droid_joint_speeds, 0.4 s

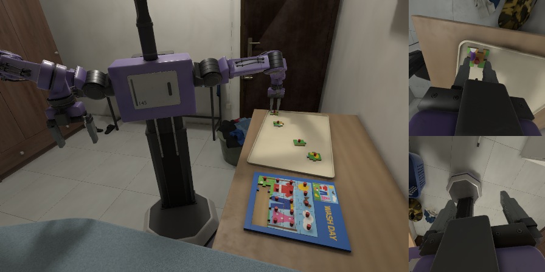R joints 155 63 42 127 86 104 -161, 381 -248 295, 0 0 -100, 0 -100 0, 94. L joints 146 84 -117 73 97 -76 18, -200 694 51, 0 0 -100, 48 88 0, 30. Torso joints 751. Base. Camera 1068 89 649, -86 9 -50, 15 99 -7

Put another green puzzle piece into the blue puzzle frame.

[0.00, 0.00, 0.00, 0.00, 0.00, 0.00, 0.00, 0.00, 0.02, 0.10, 0.06, -0.11, -0.03, 0.10, 0.01, 0.68, 0.000, 0.000, 0.000, 0.000]
